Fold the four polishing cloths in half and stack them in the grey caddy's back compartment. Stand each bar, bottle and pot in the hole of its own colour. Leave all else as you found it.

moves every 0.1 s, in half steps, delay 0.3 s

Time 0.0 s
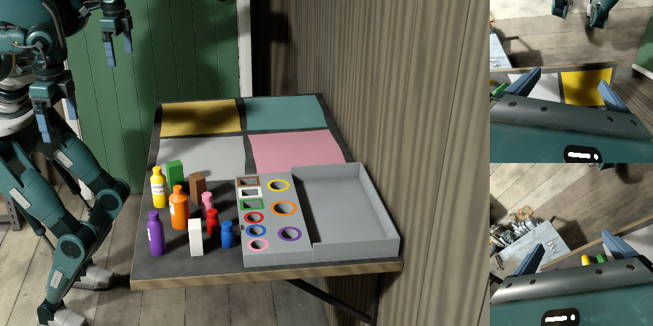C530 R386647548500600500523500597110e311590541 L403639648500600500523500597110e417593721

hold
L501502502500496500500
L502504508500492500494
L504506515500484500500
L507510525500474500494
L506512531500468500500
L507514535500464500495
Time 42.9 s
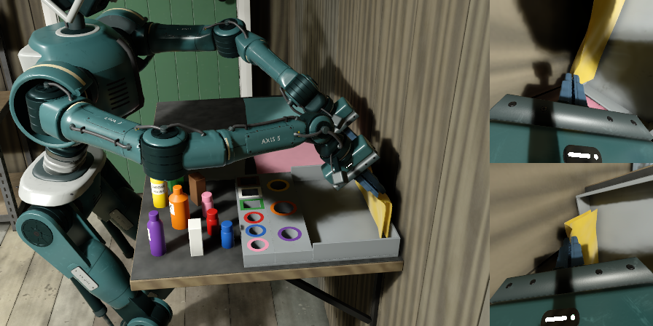C530 R566667502567575504426567495002e459622473 L563667550567574504426567495002e486613610

R494506500 L492506500501500502500
R489510499501500502500 L489510499
R485514498501500504500 L485512500501500504500
R482516501 L482514501501500504500
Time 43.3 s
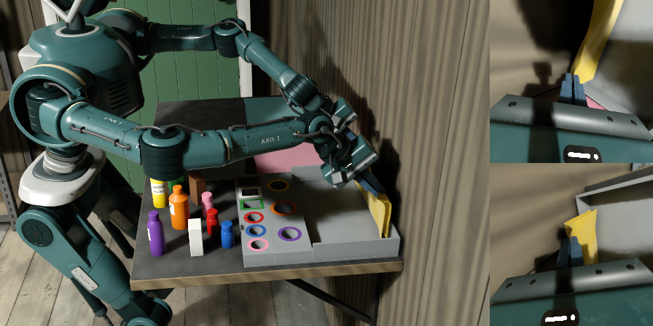C530 R565667502567574504426567495002e459622473 L562667550567574504426567495002e486613610

R480516501501500504500 L481516499499500504500
R481518499501500504500 L481518499499500504500
R481518499501500504500e493496489 L479520499499500504500
R479520499501500504500 L479520499501500504500
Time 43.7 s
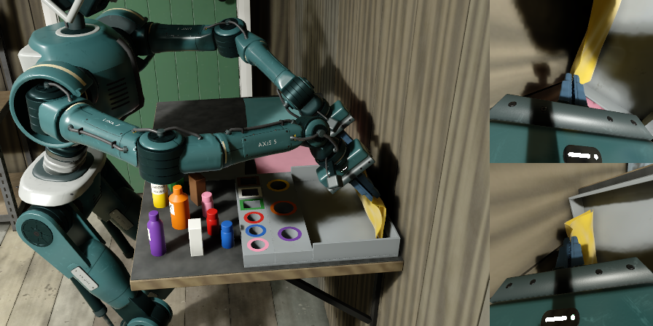C530 R563670502565576504425565495002e457623471 L559670550565576504424565495002e486613611

R481516499499500504500 L481518499501500504500
R481520499499500504500 L481518499499500504500
R481520499499500504500 L481520499499500504500
R481522499501500504500 L481522499501500504500
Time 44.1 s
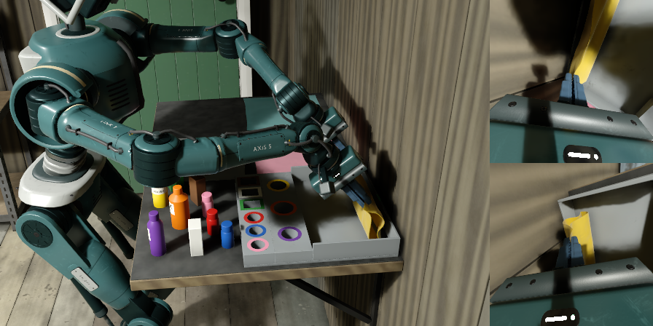C530 R558674502563577505423563496002e455623468 L555674550563578504422563495002e487615612

R481520499502500506500 L481522499501500504500
R481520499500500506500 L481520499500500506500
R482520501499500504500 L484520500500500506500
R483522498499500504500 L484520500499500504500
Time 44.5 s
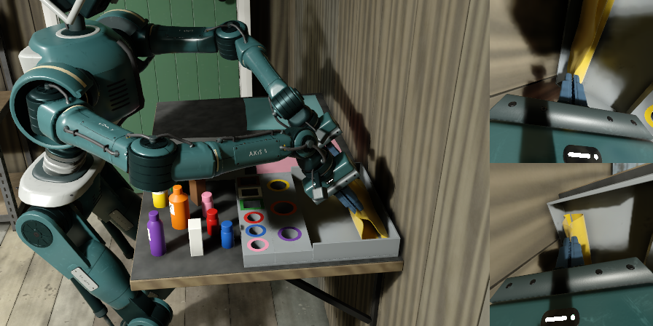C530 R554678502561579504421561495002e454624466 L551678549560580504421561495002e487616613

R483522498499500504500 L483522498499500504500
R481522499500500506500 L481522499499500504500
R482522501 L481522499502500506500
R482520501501500504500 L484520500502500506500
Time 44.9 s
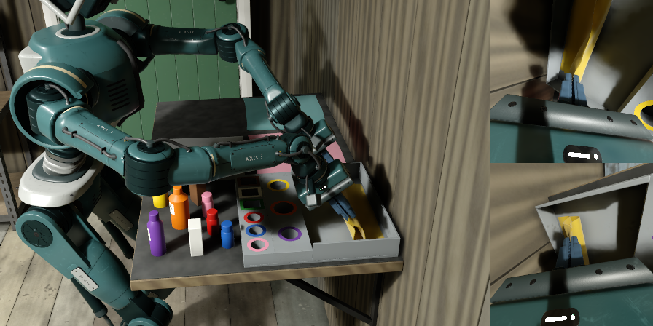C530 R550682501558582504419558495002e452626465 L547682549557582504418557495002e487617613

R481520499502500506500 L483520498499500504500
R482520496500500506500 L481520499499500504500
R483520498500500506500 L481520499499500504500
R484520500 L483520498500502506500
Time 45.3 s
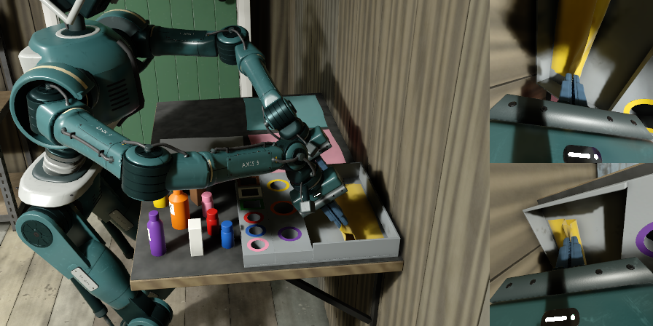C530 R547687501555583504417555495002e451627464 L543687549554584504416554495002e487619613

R485516500501500504500 L487516499
R488512501 L489512499501500504500
R492508500499500502500 L491508498
R496506499 L494506500
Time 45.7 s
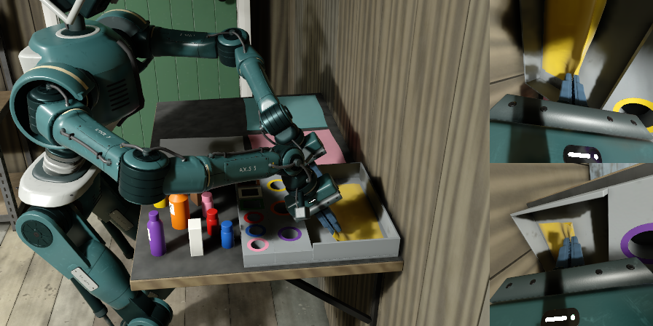C530 R543691501552586504415552495002e450628463 L540691549551586503414552495002e487621614

R498502501
hold
hold
hold
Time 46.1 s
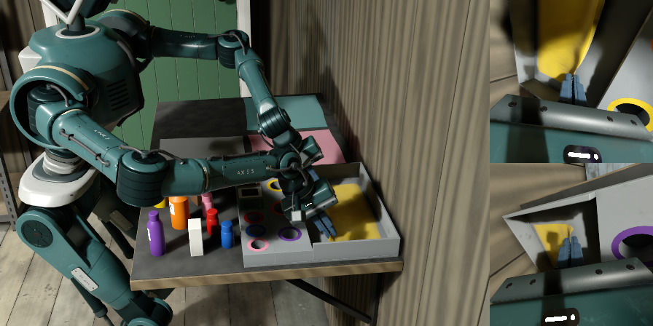C530 R541693501550586504414550495002e449629462 L538693548550586504414550495002e487622614

R500500500500500500515 L500502500498500501515
hold
L500500500500500500500
hold
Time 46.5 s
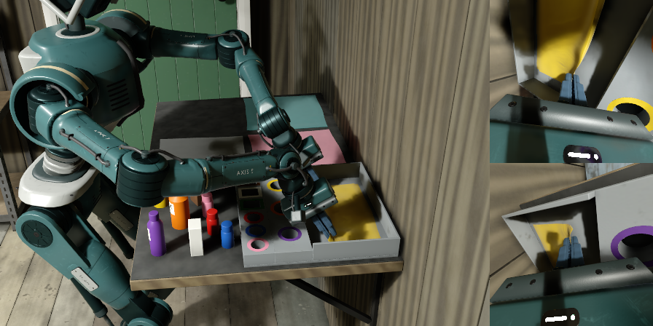C530 R541693501550586504414550494003e449629462 L538693548550586504414550495003e487622614

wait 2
R500498500 L499498498
R498496499 L498496499
R496490499 L496490499
R494486500 L494486500
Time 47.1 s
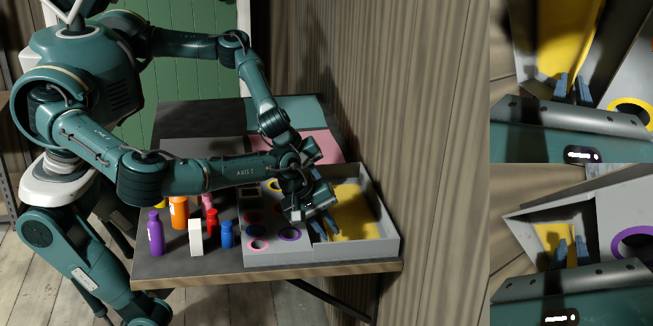C530 R541693501550586504414550494017e449629462 L538693549550587503414550495017e487622614

R493482498 L494482500
R491478498501502502503 L491478498501500502503
R489472499499500504500 L489472499
R487466499499500504504 L489466499499500504500
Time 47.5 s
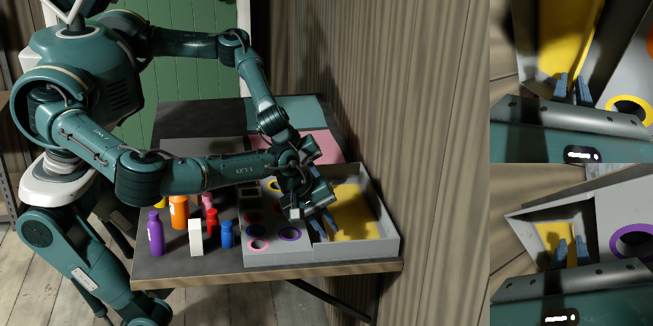C530 R540691501550586504414550494017e449628462 L537691548550586503414550494017e487621614

R489460499500500506500 L490462501500500506500
R489456499500500508504e502472499 L490458501498500509506
R490452501499500513500 L490452501499500511500
R489452505499500513504 L490450503499500513504
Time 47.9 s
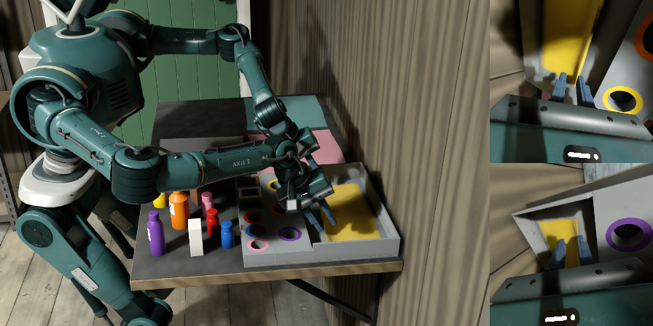C530 R538685500549587503413549495023e447625460 L535685548549587503413549494020e488618616

R490456515500502515500 L493456512500502515500
R490458523500504515503 L498458523500504515504
R490462542500506515500 L501464541502506516500
R489470553500508516504 L504470553502510516503
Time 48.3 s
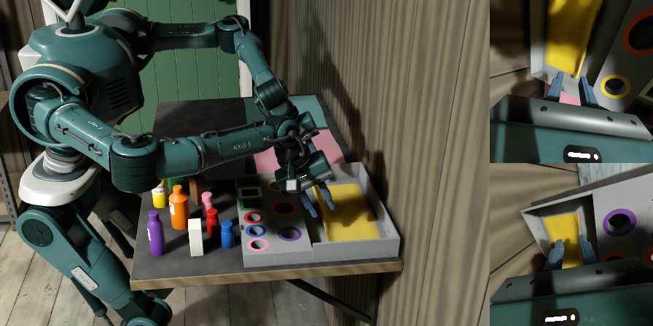C530 R536675501542591503409542495031e448620460 L533675548542591502409542494030e488612617

R490478565501510518500 L507476564501512518500
R491478575501512518503e541478553 L509480574501512518504
R490478579503512518500e542478559 L510480578501512518500
R488480580503512518503e539482560 L510480578503512518503
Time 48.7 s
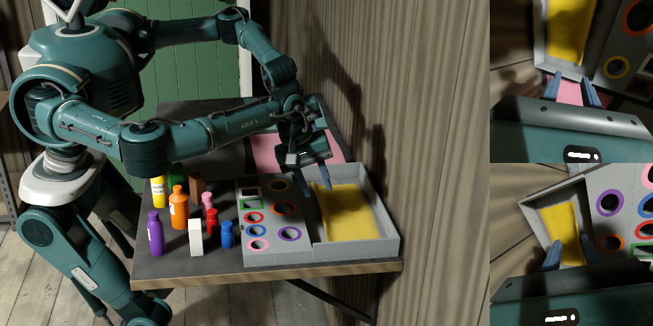C530 R533668508532595501405532499038e453615466 L533667556532595501405532499037e488609625

R488482580501514518500 L510480578503512518500
R490480579501514518504 L510478578501512518503
R489480577502512516500 L508482577501512518500
R490482571502510516500 L509482572502512516500
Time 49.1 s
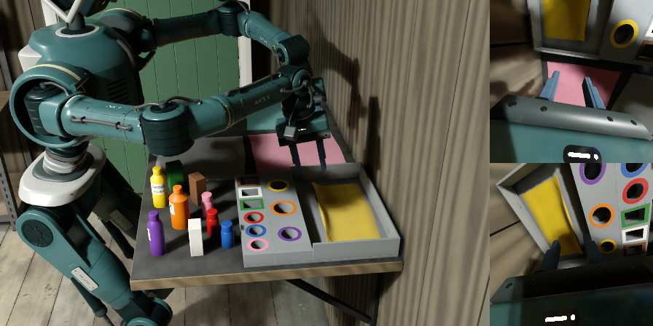C530 R531663525519598500402519508044e461611478 L534663572519598500402519508044e488608638

R492484562502508514500 L508484562502510514500
R493486552501508512500 L507486550501508512503
R495490535500506508500 L502492532502506508500
R497494519501504504503 L501494520
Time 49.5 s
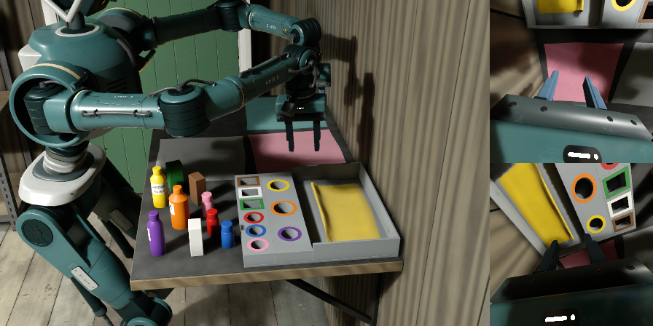C530 R528659541506600500402506517048e468610492 L536659588507600499402507517047e486607647

R499498511 L501498510501500502500
R501500502500500500500 L501500504501500502500
hold
hold
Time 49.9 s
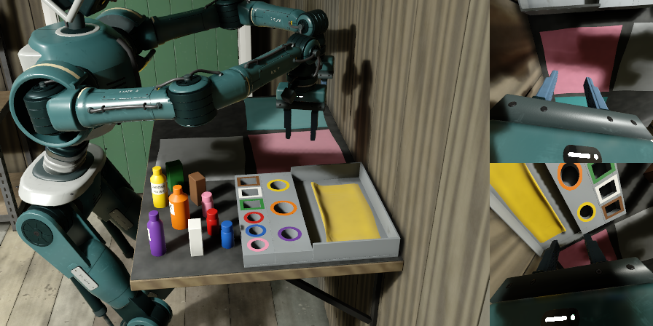C530 R527657549500600500402500521050e470609500 L537657596501600500402501521050e486607650

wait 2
B500501501
B500504502
L500500500 B499509505
B499514507
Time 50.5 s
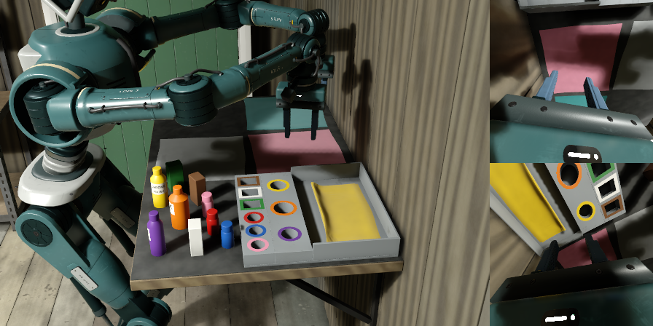C530 R527657549500600500402500521051e470609501 L537657596500600500402500521050e486607650

B498518510
B498522512
B498526515
B498530516
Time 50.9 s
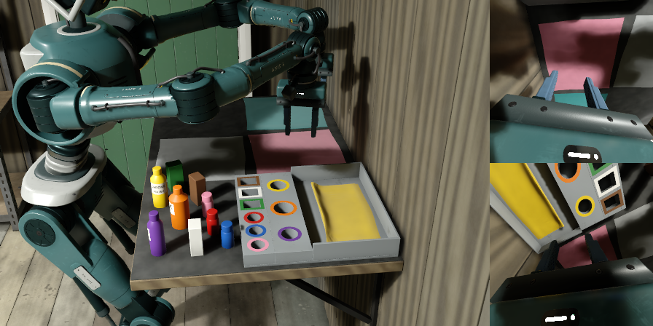C530 R528657554500600500402500520051e471609505 L537657601500600500402500520050e485607655

B497532518
B496535519
B496536520
B496538521
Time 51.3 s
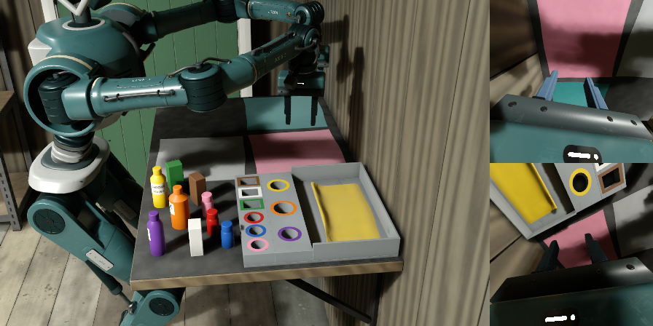C530 R529657570500600500401500516051e475609519 L537657618500600500401500516050e482607669

B496539522
B496538521
B497537521
B497537521
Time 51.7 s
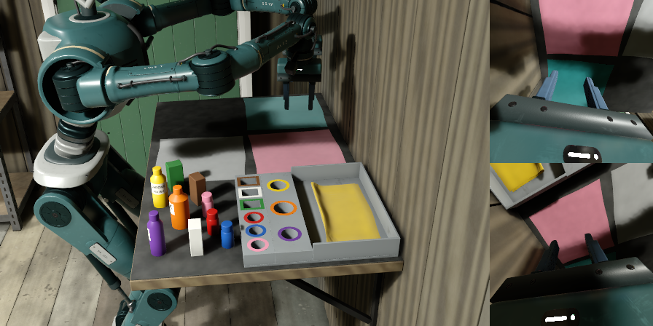C530 R530657594500600500401500510051e478609539 L534657642500600500400500510050e477607690

B497535520
B497533518
B497530516
B497527515
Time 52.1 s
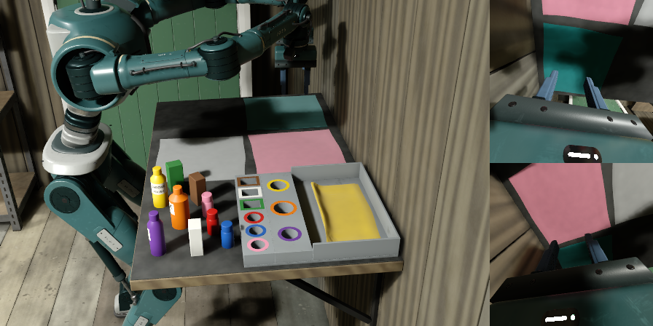C530 R529657619500600500400500504051e481609561 L530657667500600500400500504050e470607711

B498523513
B498520511
B499515508
R500500500 B499511506
